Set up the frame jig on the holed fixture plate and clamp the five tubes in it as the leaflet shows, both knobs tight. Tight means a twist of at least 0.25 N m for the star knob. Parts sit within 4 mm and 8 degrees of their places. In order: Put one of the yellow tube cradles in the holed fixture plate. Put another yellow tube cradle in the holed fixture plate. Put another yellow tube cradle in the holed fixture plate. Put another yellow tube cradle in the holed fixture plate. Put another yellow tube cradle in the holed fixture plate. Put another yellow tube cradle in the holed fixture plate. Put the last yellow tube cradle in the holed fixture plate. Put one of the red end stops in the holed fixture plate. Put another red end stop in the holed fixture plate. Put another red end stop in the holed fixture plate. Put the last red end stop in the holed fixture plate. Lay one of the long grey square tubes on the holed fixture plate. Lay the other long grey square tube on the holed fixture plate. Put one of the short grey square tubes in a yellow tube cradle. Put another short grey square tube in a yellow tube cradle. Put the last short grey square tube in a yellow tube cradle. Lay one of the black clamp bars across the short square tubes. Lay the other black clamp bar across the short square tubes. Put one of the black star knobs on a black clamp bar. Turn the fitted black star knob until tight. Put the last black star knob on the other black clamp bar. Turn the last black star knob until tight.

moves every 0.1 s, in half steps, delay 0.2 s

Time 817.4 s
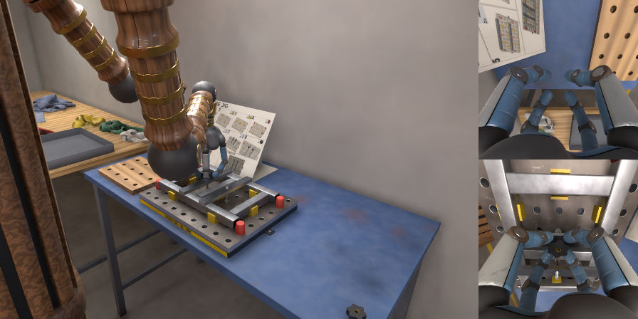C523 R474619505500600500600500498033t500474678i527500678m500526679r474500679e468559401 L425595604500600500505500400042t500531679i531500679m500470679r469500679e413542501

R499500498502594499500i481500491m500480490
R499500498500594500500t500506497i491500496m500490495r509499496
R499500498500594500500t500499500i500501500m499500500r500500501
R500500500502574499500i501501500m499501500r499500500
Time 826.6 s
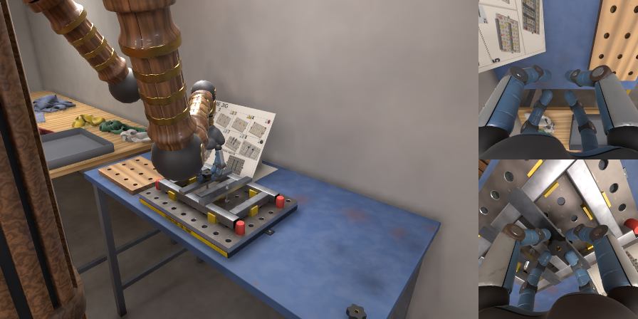C523 R474619505500600500553500585046t500467679i532500679m500533679r467500678e470559401 L425595604500600500505500400042t500531679i531500679m500470679r469500679e413542501

R499498498500408500500
R499498496500406500500
R501498496500406500500
R501498498500408500500
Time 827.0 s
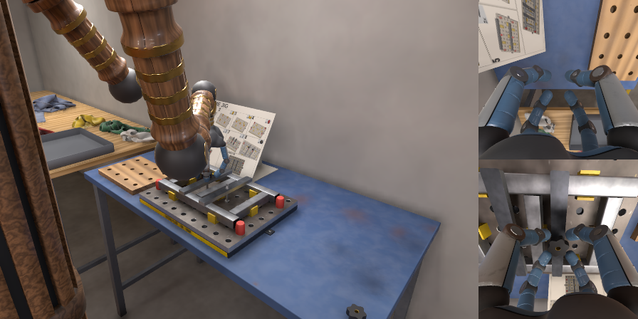C523 R474619505500600500484500599046t500467679i532500679m500533679r467500678e472558401 L425596604500600500505500400042t500531679i531500679m500470679r469500679e413542501

R501498498500408500500
R499498498500408500500
R499498496500408500500
R501498496502406499500
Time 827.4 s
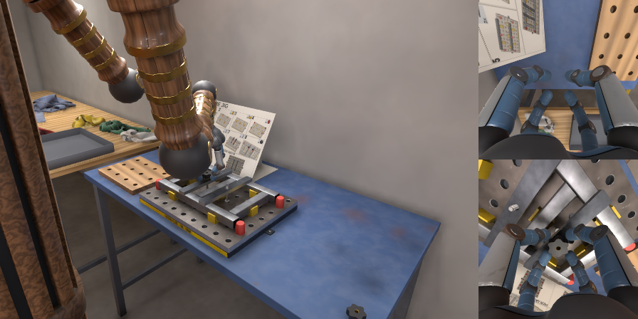C523 R474619505500600500422500563046t500467679i532500679m500533679r466500678e474558401 L425595604500600500505500400042t500531679i531500679m500470679r469500679e413542501

R499498496502404499500
R499498496500404500500
R501498498500404500500
R501500498500402500500
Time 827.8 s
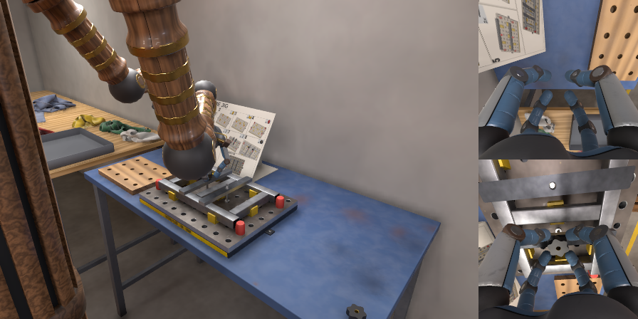C523 R474619505500600500400500494046t500467679i532500679m500533679r466500678e476558401 L425596604500600500505500400042t500531679i531500679m500470679r469500679e413542501

R501500498500402500500
R499498498500404500500t500504500i495500500m500496500r504500500
R499496496502404499500
R501498496502416499500t500504500i495500500m500496500r504500500
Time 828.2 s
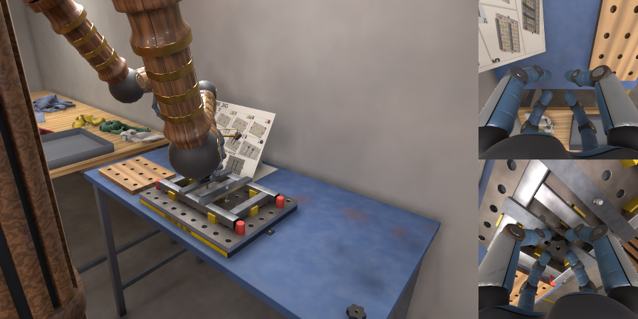C523 R474619505500600500432500427046t500467679i532500679m500533679r466500678e479557401 L425596604500600500505500400042t500531679i531500679m500470679r469500679e413542501

R501500496500454500500t500504500i495500500m500495500r504500500
Rt500504500i495500500r504500500
Rt500502500i500501500m500495500r505500500
R499498498500500500500i497500498m500497499r502500499
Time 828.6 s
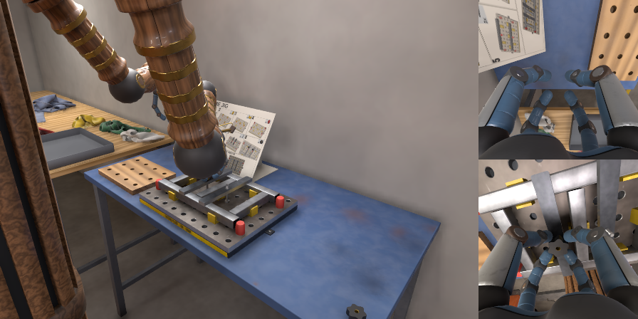C523 R474619505500600500483500401037t500472679i527500679m500529679r471500679e481557401 L425595604500600500505500400042t500531679i531500679m500470679r469500679e413542501

Rt500507496i488500494m500490495r510500495
R499500496500512500500t500510495i483500492m500485492r514500493
R499498496500550500500
R499498496500584500500i485500493
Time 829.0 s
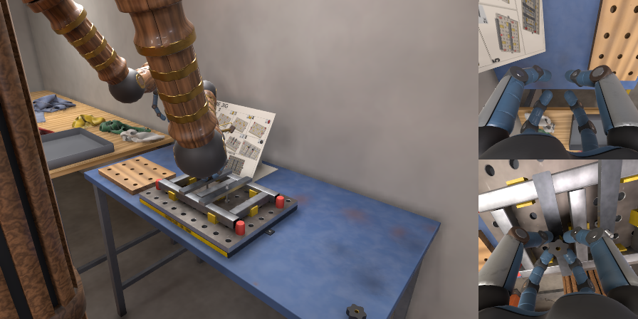C523 R474619505500600500482500402033t500474678i526500679m500527679r473500678e481557401 L425596604500600500505500400042t500531679i531500679m500470679r469500679e413542501

R499498498502596499500t500510495i484501492m499486493r514499493
R499498498502598499500t500512494i481501490m499483491r517499491
R499498498500598500500t500513493i479501489m499481489r519499490
R499496498500596500500r518499490
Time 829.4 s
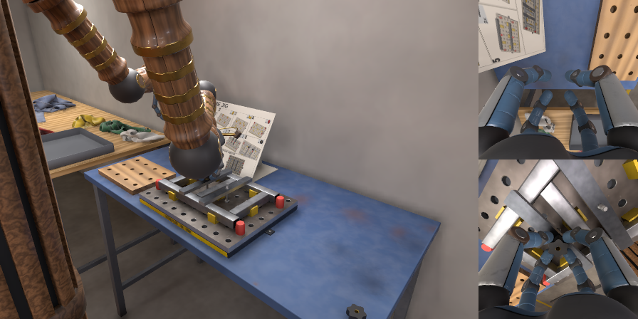C523 R474619505500600500428500431032t500474678i526499679m501526678r474501678e479558401 L425595604500600500505500400042t500531679i531500679m500470679r469500679e413542501

R499496498500596500500m499481490
R499496498501598502500
R499496498502598499500
R499496498502594499500
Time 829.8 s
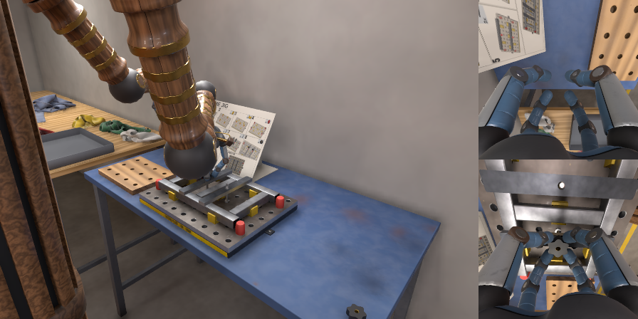C523 R474619505500600500400500500032t500474678i525499678m501526678r474501678e476558401 L425596604500600500505500400042t500531679i531500679m500470679r469500679e413542501

R499496498500592500500
R499496498500592500500
R501496498502594499500
R501496498502594499500
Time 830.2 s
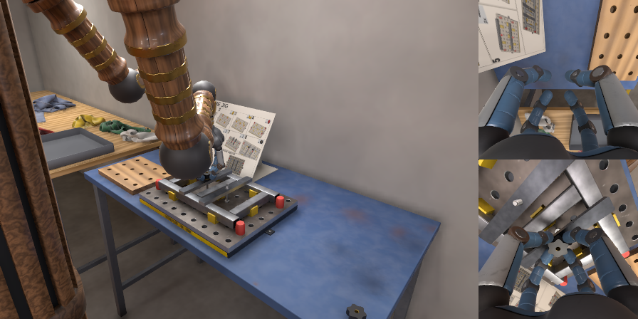C523 R474619505500600500426500567032t500474678i525499678m501526678r474500678e474558401 L425595604500600500505500400042t500531679i531500679m500470679r469500679e413542501

R501496498500592500500
R501496498500592500500
R501496498502594499500
R501496498502594499500
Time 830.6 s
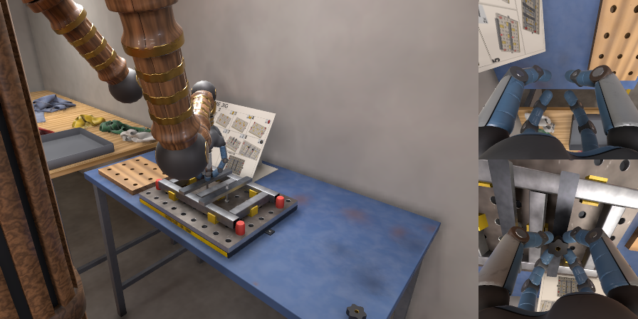C523 R474619505500600500498500600032t500474678i525499678m501526678r474501678e472558401 L424595604500600500505500400042t500531679i531500679m500470679r469500679e413542501

R501496498500592500500
R501496498500592500500
R501496496502592499500m498481490r518498490
R501496496502592499500
